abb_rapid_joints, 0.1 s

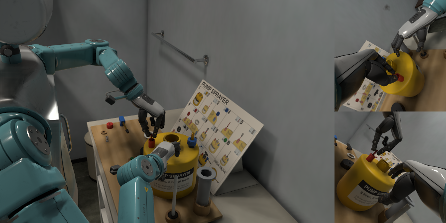R joints 34 45 -58 136 4 -50 46, 422 -50 166, 41 32 -85, 67 53 52, 70, tips 15 4 124, 24 89 125, 7 89 126. L joints 89 41 -88 133 50 -71 62, 410 61 215, 4 -3 -100, -82 57 -5, 2, tips 15 -32 124, 17 -52 126, 6 -44 68. Torso joints 326. Base. Camera 143 -644 696, 36 81 -47, 92 -39 5
T_ROB_R: MoveAbsJ [33.6,44.6,-57.9,135.7,4.1,-49.5,46.0], vmax, fine, tool0;
T_ROB_R: g_MoveTo 70.0;
T_ROB_R: Set_thumb [15.2,4.2,124.3];
T_ROB_R: Set_index [24.3,89.3,125.5];
T_ROB_R: Set_middle [6.6,89.1,125.5];
T_ROB_L: MoveAbsJ [89.4,41.2,-87.5,133.1,49.9,-71.2,62.5], vmax, fine, tool0;
T_ROB_L: g_MoveTo 1.6;
T_ROB_L: Set_thumb [14.9,-31.5,124.2];
T_ROB_L: Set_index [16.7,-52.5,125.9];
T_ROB_L: Set_middle [6.3,-43.8,68.2];
Set_torso [326.1];
Set_base [0.0,0.0,0.0];

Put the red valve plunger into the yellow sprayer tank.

T_ROB_R: g_MoveTo 69.5;
T_ROB_R: Set_thumb [15.4,4.5,124.0];
T_ROB_R: Set_index [24.3,89.1,125.5];
T_ROB_R: Set_middle [6.5,88.8,125.4];
T_ROB_L: g_MoveTo 14.0;
T_ROB_L: Set_thumb [14.9,-25.0,124.5];
T_ROB_L: Set_index [15.1,-64.8,125.8];
T_ROB_L: Set_middle [6.3,-43.8,72.2];
Set_base [0.1,0.0,0.0];
